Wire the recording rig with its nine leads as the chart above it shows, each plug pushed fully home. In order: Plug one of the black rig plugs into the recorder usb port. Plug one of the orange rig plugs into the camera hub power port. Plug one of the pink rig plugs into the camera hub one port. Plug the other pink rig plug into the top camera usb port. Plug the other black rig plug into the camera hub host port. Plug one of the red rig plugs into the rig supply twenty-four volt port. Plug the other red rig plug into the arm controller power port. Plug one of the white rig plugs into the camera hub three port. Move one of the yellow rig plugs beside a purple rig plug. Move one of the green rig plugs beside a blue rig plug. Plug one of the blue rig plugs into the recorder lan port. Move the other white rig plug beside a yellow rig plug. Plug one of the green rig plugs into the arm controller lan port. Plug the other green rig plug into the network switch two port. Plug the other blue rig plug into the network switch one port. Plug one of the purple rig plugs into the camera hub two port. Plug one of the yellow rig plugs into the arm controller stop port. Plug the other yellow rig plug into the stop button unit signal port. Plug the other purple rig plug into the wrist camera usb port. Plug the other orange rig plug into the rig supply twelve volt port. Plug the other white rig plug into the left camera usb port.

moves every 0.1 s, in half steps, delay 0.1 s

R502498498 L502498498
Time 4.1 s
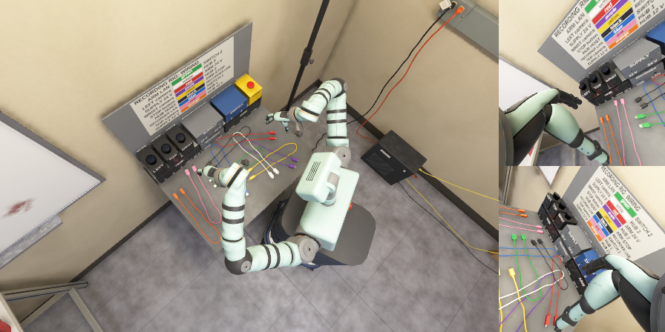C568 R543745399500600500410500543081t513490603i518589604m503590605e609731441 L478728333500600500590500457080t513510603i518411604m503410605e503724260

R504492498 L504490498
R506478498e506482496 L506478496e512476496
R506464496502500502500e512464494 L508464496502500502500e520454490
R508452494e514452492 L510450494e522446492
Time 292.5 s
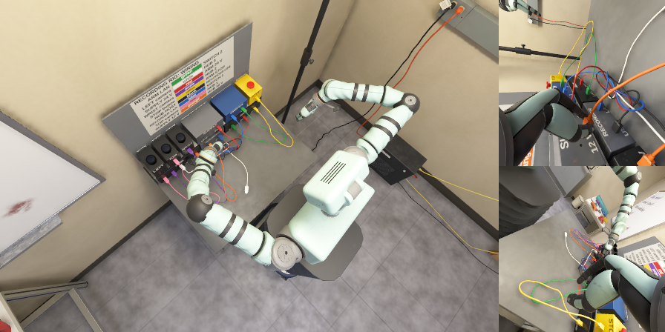C568 R575762421488598517418500442013t513521604i513557605m506537562e664704403 L470786392461582541427500431002t514472604i514452605m505462552e472705300

Lt501486495i502513495
Lt501492497i501508497
Lt501493498i501506498
hold
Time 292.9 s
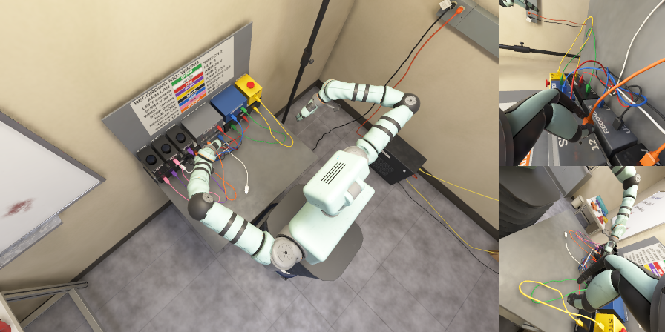C568 R575762421488598517418500442013t513521604i513557605m506537562e664704403 L468787393460582541428500431002t514472604i513452605m505462552e472707301

hold
Lt500493498
hold
hold
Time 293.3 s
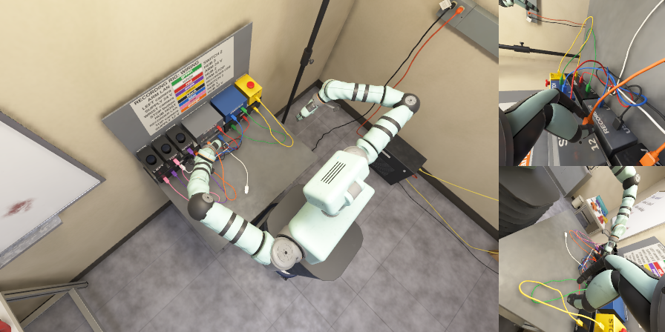C568 R575762421488598517418500442013t513521604i513557605m506537562e664704403 L468787393460582541428500431003t513473604i513451605m505462552e472707301

L494496504
L488494510
L484492514
L484494516
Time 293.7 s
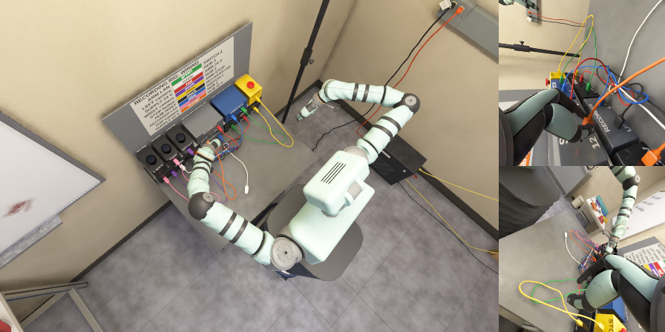C568 R575762421488598517418500442013t513521604i513557605m506537562e664704403 L466787395460582541428500431003t513472604i513451605m505462552e472708302

L488496512
L490494508t501492498i501508498
L492494506t501493498i501507498
L492494504
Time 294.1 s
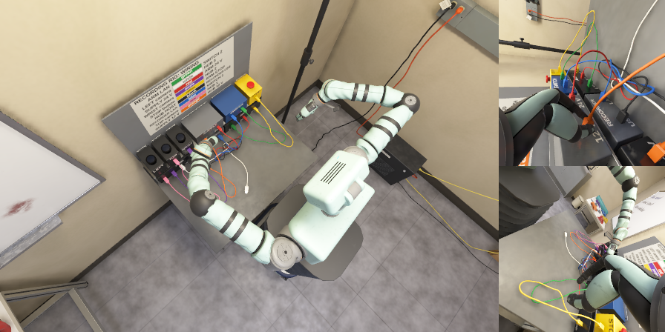C568 R575762421488598517418500442013t513521604i513557605m506537562e664704403 L464786398460582541428500431003t513472604i513451605m505462552e473710304

Lt500491498i501509497
Lt500489497i502511496
Lt500488496i502512495
Lt500486495i502514494
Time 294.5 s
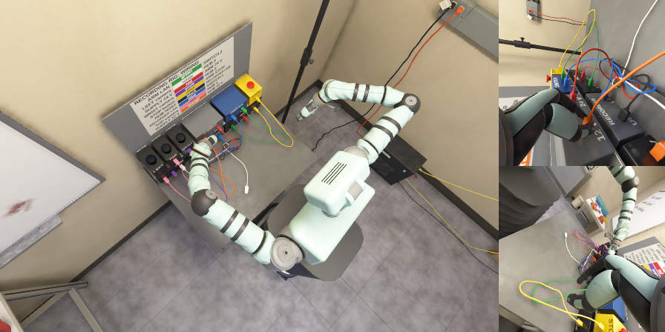C568 R575762420488598517418500442013t513521604i513557605m506537562e664704403 L463786399461582541427500431002t514472604i514452605m505462552e473710305

Lt500484494i502515494
Lt501479491i504520491m500500501
L492496500t503469483i506530482
L488496502t503467481i507533479
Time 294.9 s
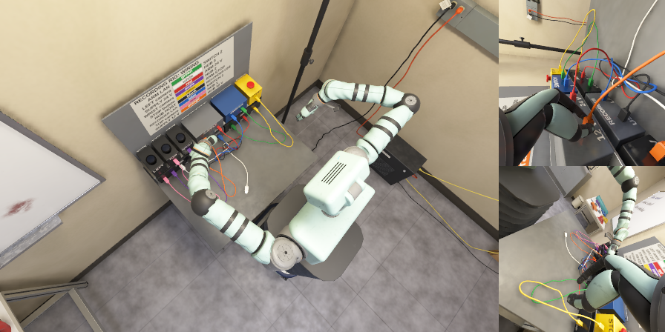C568 R575762421488598517418500442013t513521604i513557605m506537562e664704403 L463786399460582541427500431001t514471604i513452605m505462553e473710305

L484498504
L482500504t503468482i507534478
L482500504m500500499
L480500506
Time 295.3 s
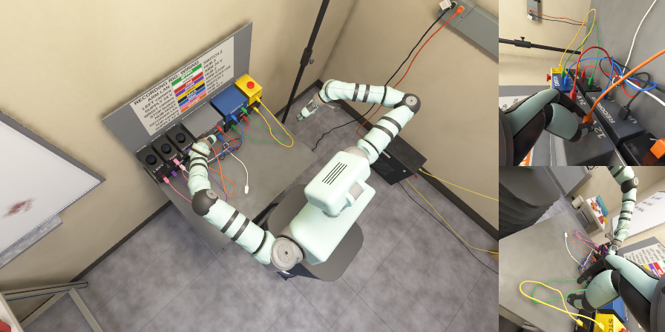C568 R575761420488598517418500442013t513521604i513557605m506537562e664704403 L462786399461582541427500431000t514470603i514451605m505462553e473711305

L482500506
L490500504
L496498500
L502496496
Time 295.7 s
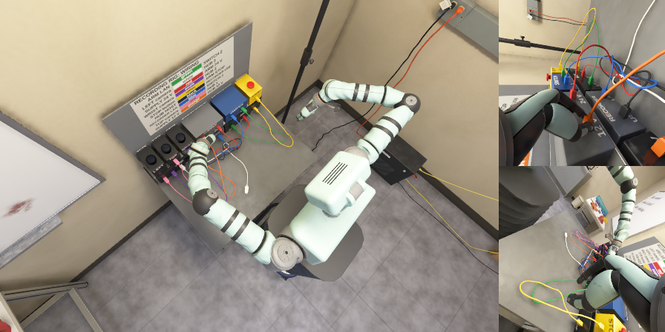C568 R575762420488598517418500442013t513521604i513557605m506537562e664704404 L462786400461582541427500431000t514470603i514452605m505463552e474712306

hold
L500496496
hold
hold
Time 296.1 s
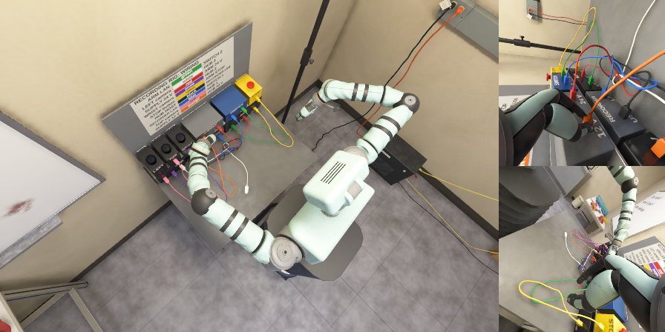C568 R575762421488598517418500442013t513521604i513557605m506537562e664704403 L462786400460582541427500431001t513470604i514452605m505463552e473711305

Lt503476489i505525487
Lt500493498i501508498
Lt500501500i500499500
Lt500501500i500499500
Lt500502499i500499499
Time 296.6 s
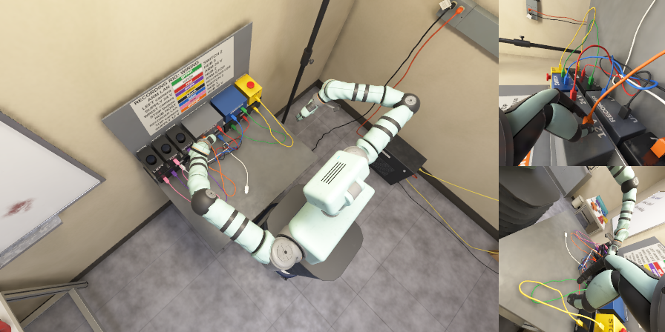C568 R575762421488598517418500442013t513521604i513557605m506537562e664704403 L462786400460582542428500431004t513472604i513449606m505463552e473711305

Li500499499
Lt500506500i500495500m500500502
Li500494500m500500504
Lt500504501m500501507
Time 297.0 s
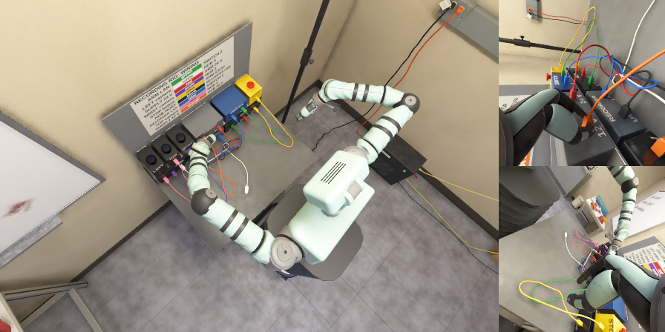C568 R575762421488598517418500442013t513521604i513557605m506537562e664704403 L462786400460582541428500431008t513475603i513446605m505463553e473711305

Li499498500m500500504
L502494496m500500505
L506486492m500501503
L512478486500498500500m500501503
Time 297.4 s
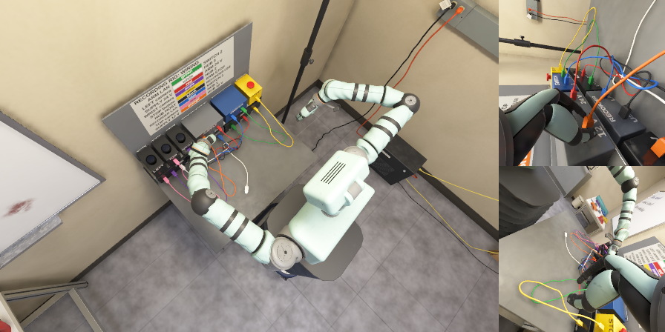C568 R575762421488598517418500442013t513521604i513557605m506537562e664704403 L462785399460582541428500431013t513478604i513442605m505463560e473710305

L522474478500492500500m500500502
L532478470500482500500
L542490464500466500500
L550504457500452498500
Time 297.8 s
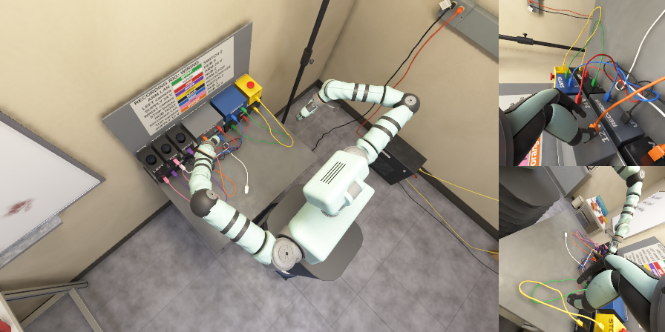C568 R575762421488598517418500442013t513521604i513557605m506537562e664704403 L467781394456582537435500424012t513478604i513442605m505464562e474702303

L555510453500444498500
L555514451500438500500
L553518451498436502500e540486540
L553522451498438502500e524512536
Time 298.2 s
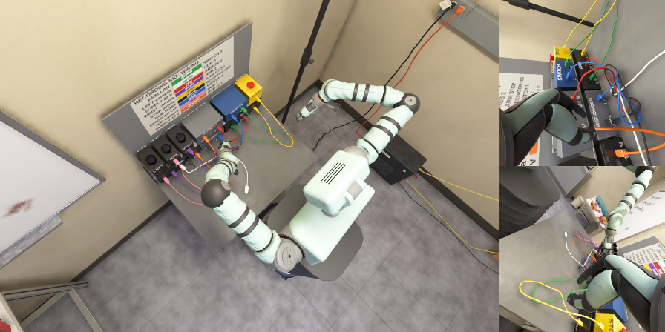C568 R575762421488598517418500442013t513521604i513557605m506537562e664704403 L479784384445582516473501404012t513478604i513442605m505464562e484691308

L553528449498438500500
L551530451498438500500
L553528455498438500500
L554528457500438500500
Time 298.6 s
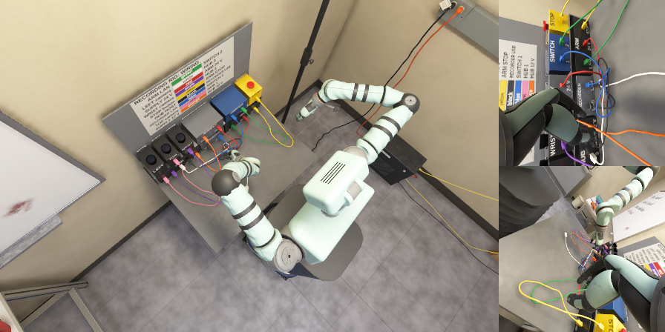C568 R575762421488598517418500442013t513521604i513557605m506537562e664704403 L490790373444582489520500402012t513478604i513442605m505464562e491693317

L554530457500438502500e563526553
L551530455500436500500e536546542
L548530457500436500500e516558532
L540530460498438500500e524552530
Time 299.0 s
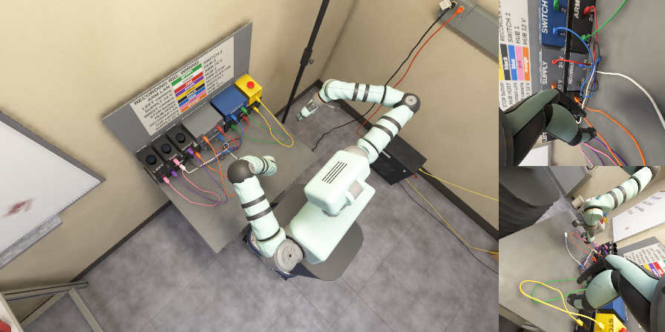C568 R575762421488598517418500442013t513521604i513557605m506537562e664704403 L501797363455582465563501422012t513478604i513442605m505464562e503699328

L536530464498438498500e536536528
L532526470500438500500e534534524
L530524470500440500500e514542516
L526524470500442500500e506538510
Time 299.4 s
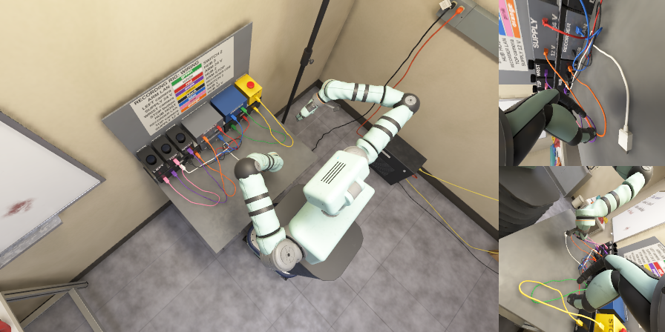C568 R575762421488598517418500442013t513521604i513557605m506537562e664704403 L509804355476582448591500459012t513478604i513442605m505464562e509708333

L520520474500452500500e508528508
L514514480500464500500e500526504
L508506490500480500500
hold
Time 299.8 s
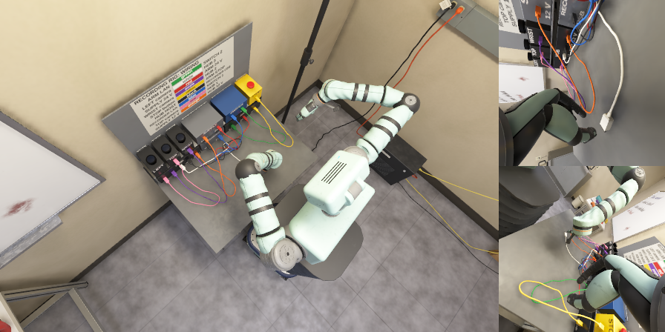C568 R575762421488598517418500442013t513521604i513557605m506537562e664704403 L514808350494582443600500491012t513478604i513442605m505464562e509715335

hold
L500500496
L500514496
L500528498
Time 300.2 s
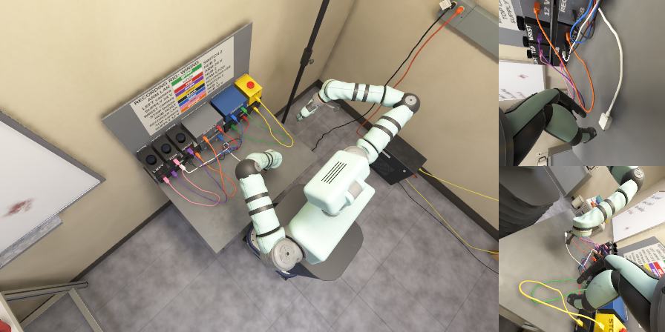C568 R575762421488598517418500442013t513521604i513557605m506537562e664704403 L514809350495582443600500492012t513478604i513442605m505464562e509716335

L500534498e492540500
L500532498502502498500e482546496
L500524498e482540494
L500516498e490530496
